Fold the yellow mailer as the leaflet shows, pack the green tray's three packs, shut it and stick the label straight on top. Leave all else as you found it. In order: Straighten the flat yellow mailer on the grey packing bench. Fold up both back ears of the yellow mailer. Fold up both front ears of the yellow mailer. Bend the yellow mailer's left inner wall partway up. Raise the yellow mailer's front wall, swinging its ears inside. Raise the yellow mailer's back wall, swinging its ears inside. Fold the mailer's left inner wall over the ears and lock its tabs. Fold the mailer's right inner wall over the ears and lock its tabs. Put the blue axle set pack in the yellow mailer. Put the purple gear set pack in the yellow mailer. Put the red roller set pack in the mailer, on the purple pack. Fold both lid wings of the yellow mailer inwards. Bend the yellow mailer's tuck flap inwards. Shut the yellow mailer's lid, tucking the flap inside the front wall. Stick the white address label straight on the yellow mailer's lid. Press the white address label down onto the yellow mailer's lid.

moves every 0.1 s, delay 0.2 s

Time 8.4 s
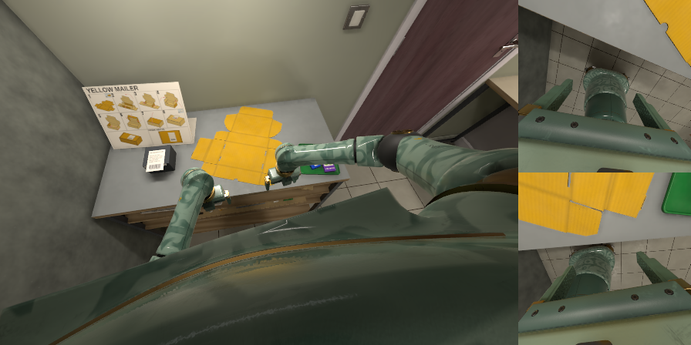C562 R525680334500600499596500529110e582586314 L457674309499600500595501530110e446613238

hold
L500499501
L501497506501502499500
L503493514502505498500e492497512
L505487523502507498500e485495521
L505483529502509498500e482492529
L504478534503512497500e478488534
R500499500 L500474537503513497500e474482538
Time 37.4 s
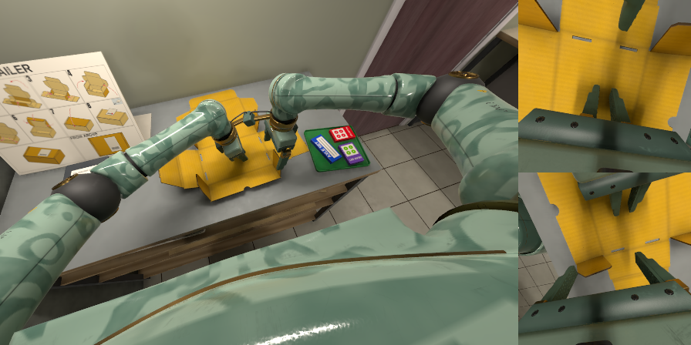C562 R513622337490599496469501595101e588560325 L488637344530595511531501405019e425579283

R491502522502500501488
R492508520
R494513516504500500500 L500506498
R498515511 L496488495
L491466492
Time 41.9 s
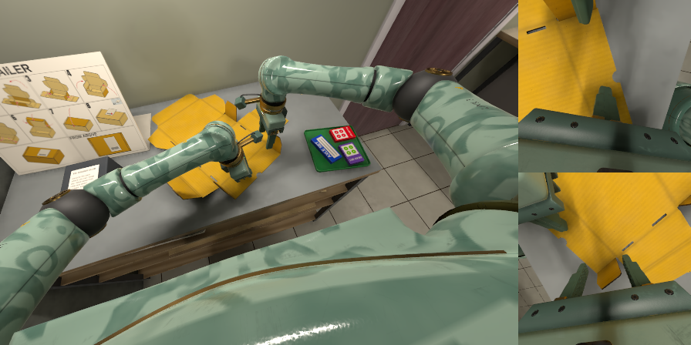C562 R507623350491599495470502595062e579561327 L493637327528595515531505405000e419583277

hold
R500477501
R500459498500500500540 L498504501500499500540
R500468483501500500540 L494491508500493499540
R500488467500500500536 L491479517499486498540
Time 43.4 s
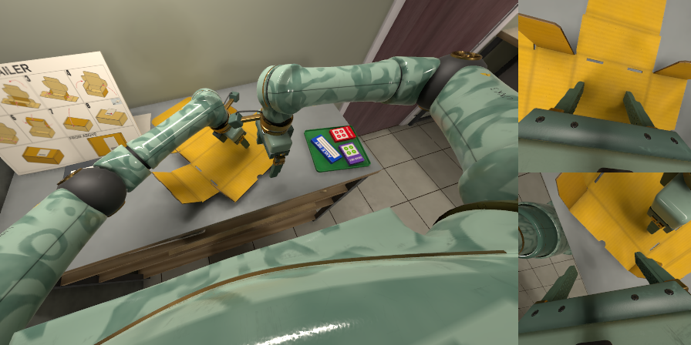C562 R507611323490599497470500595104e584554327 L483635359525593528575499434072e429577284

L498506482499518500500
L498506481499518500500
L498506480499518500500
L497506479499519500500
L497506479499519501500
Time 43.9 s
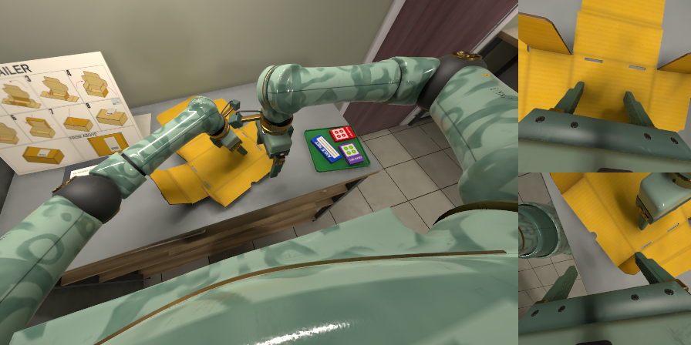C562 R507611323490599497470500595104e584554327 L482636354531592523559501419072e425580281

L496506480499518501500
L497506484499513501500
L498506489499508501500
L499506493499505501500
hold
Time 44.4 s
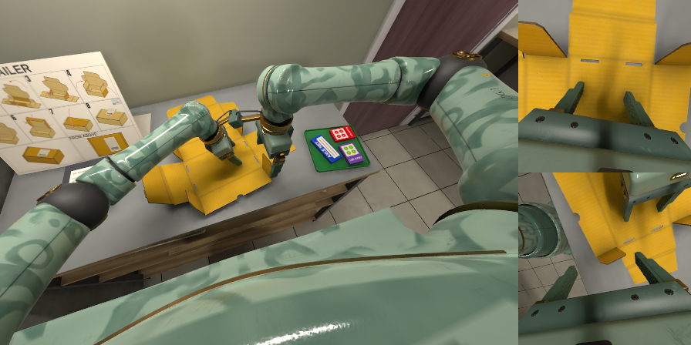C562 R507611323490599497470500595104e584554328 L481636345536592513533501406072e419581279

hold
hold
R496507501 L500508500499506500500
R493514502 L501509503499511500500
R494521502 L501509504499512501500
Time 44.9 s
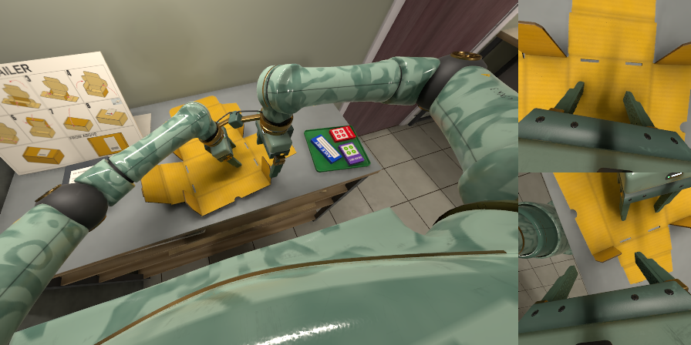C562 R507611323490599497470500595104e584554328 L481637344536592512529501404072e419581279

R497526501 L501510503499511501500
R500529501 L500511501500507501500
R500528501 L500512499
R500518501 L499512498499502500500
hold
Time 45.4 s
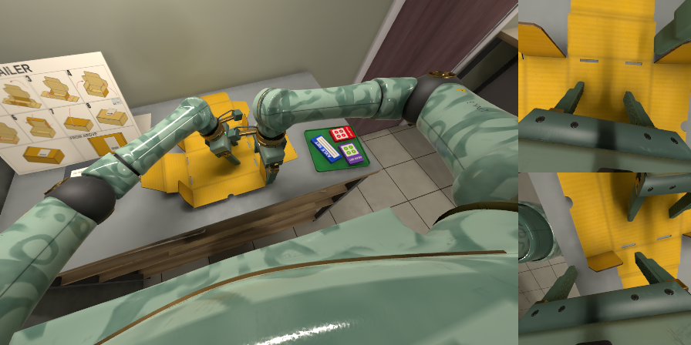C562 R505624324491599497470500595104e582562326 L481637346538592506515501401072e423579282

hold
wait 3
R499500502
hold
R500500502
hold
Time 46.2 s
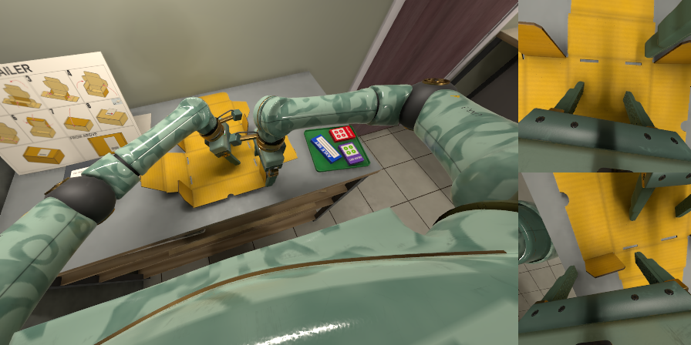C562 R505627324490599497470500595104e582564326 L481637346538592506515501401072e423579282

hold
R497499510
R495497518500499501500
R495493518
R496490515
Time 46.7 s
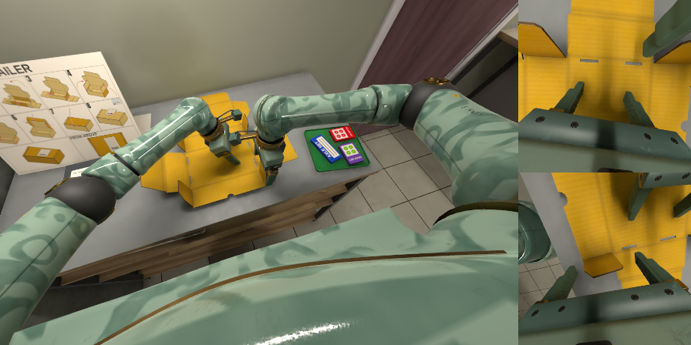C562 R504627326490599497470500595104e581564326 L481637346538592506515501401072e423579282

R495489518
R493490521501500500496
R492492521
R492495522502500500489 L500512498
R491499522
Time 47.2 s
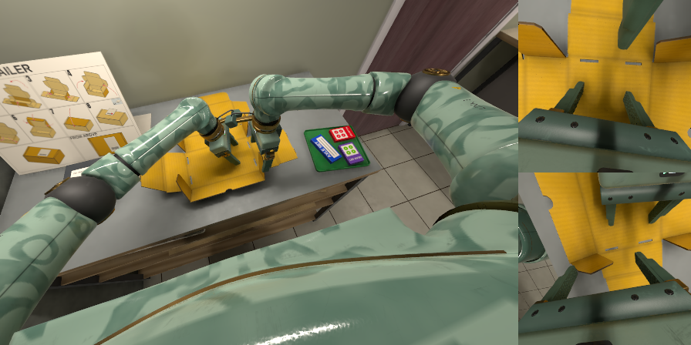C562 R502621335489599496469501595101e578561328 L481637346538592506515501401072e423579282

R491503521502500500488
R493506518502500501500
R494506513502501501500
R497505508
hold
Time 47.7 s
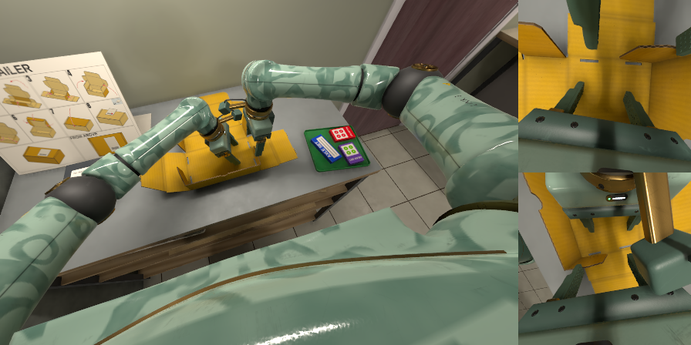C562 R497621344489599498468499595079e573560329 L481637346538592506515501401072e423579282

hold
hold
R500504501 L499504498
R500505501 L497494496499502501478
R500505501 L492475490
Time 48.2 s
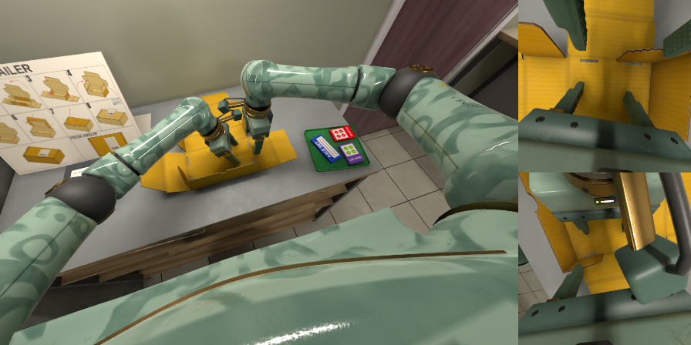C562 R496621346489599498469498595079e572560329 L481637346538592506515500401072e423579282

L487457484500501500469
L485454477
L487459473499500501494
L493472473499495502500
L499484474499490503500
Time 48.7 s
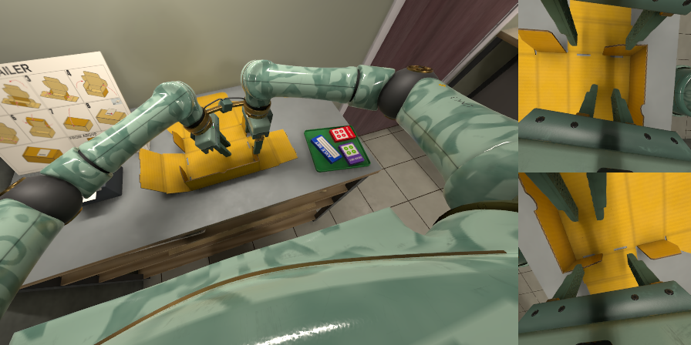C562 R496622346489599498469498595079e572561329 L476620338537593506514501401020e412575279

L502490475498489504500
L503493476498489505524
L507505474498493503500
L511520476
L512536489
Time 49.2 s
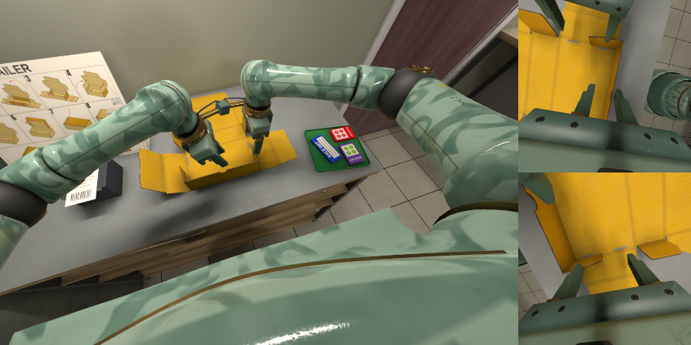C562 R496622346489599498469498595079e572561329 L476613323529595510532501405044e402570276

L512544504500500500492
L510542509503500501500
L507535506505500502483
L505525503504500501500
L503517502
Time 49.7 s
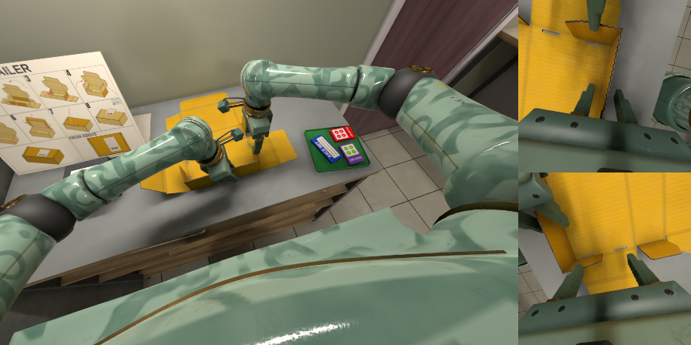C562 R496622346489599498469499595079e572561329 L482632322529595512532502405023e407580273

L502509501
L501506500500500500479
hold
hold
hold
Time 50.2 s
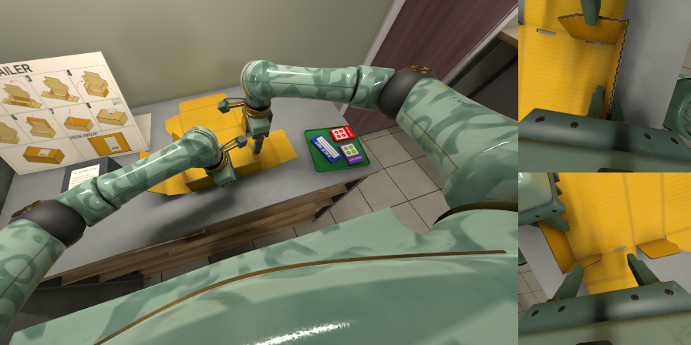C562 R496622347489599498469498595079e572561329 L483637323528595515532506405008e410583272

L500507501
hold
R500501501501500500525
R498488510
R495476520500500500500
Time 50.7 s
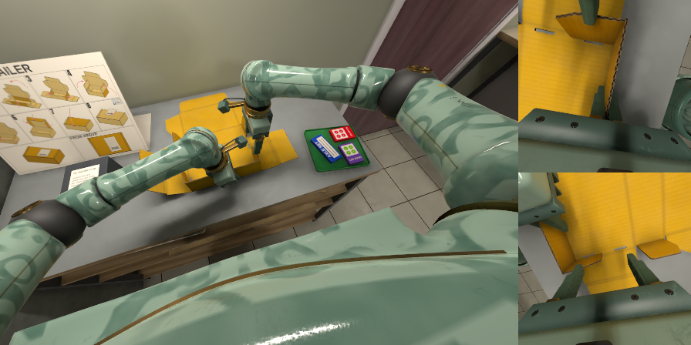C562 R496622347489599498469498595079e572561329 L483637323528595515532505405003e410583272

R491480533
R489494541499500500500
R488504542
R489509538
R493517524500500500500
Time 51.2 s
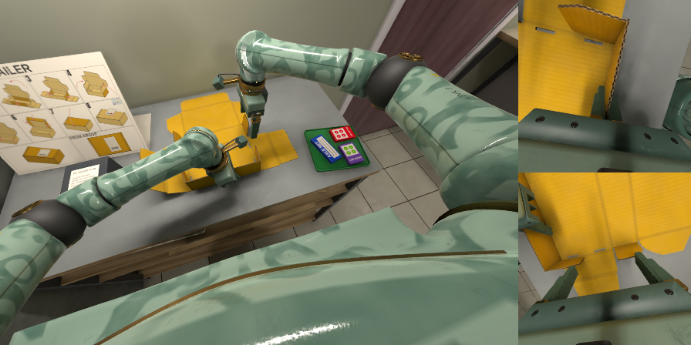C562 R492615362489599497469499595104e564556331 L483637323528595515532506405002e410583272

R498525510
R500528503
R500526500
R501516496
R503503491
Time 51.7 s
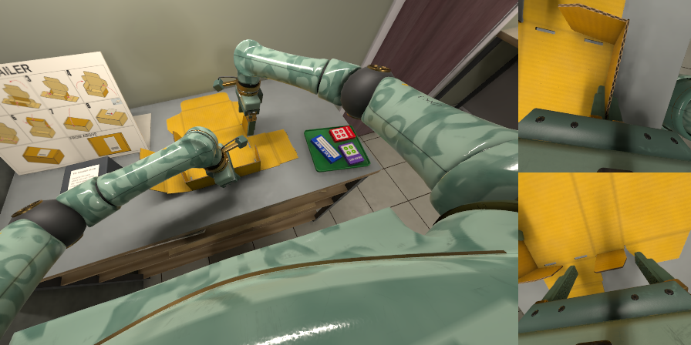C562 R490626370489599497469500595104e553561330 L483637323528595515532506405002e410583272

R504492487
R505486485
R506485482
R507487479499500499496
R507491477
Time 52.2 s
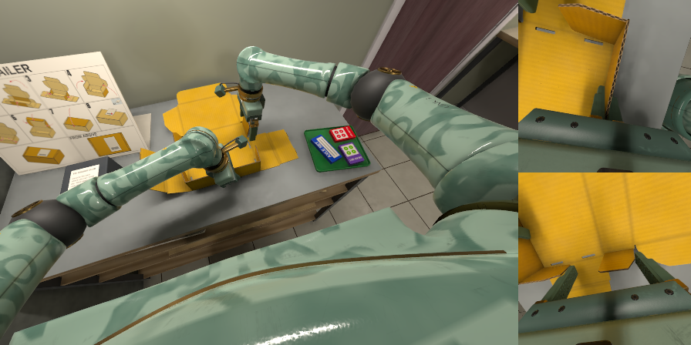C562 R492624364489599498469498595104e559562329 L483637323528595515532506405002e410583272

R506494476498499499487
R505499476497499499500
R504504477496500499486
R503509481
R502511486497500499491
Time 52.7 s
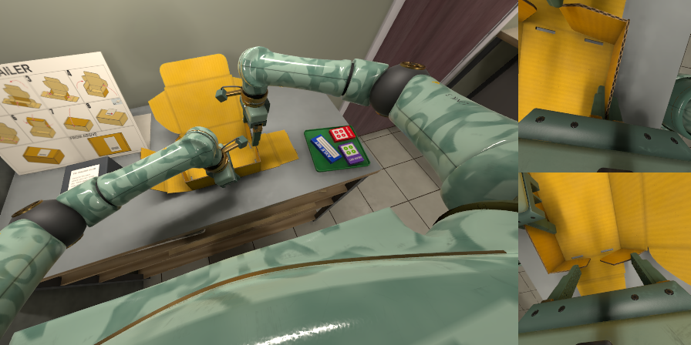C562 R495619353490599498469499595078e567560330 L483637323528595515531506405002e410583272

R502511490
R501509495498499499494
R500508499
hold
R500506500
